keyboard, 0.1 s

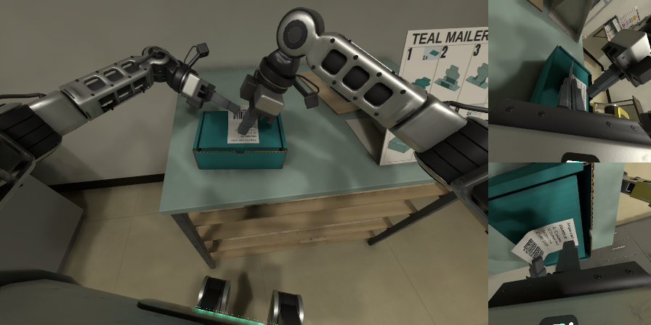R -1 289 335, -42 91 0, 1 0 -100, 0. L -24 287 410, 87 41 -25, 0 -53 -85, 0. Base. Head 10 51. Camera 395, 0 78 63, 100 0 0

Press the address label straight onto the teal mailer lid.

R> f5
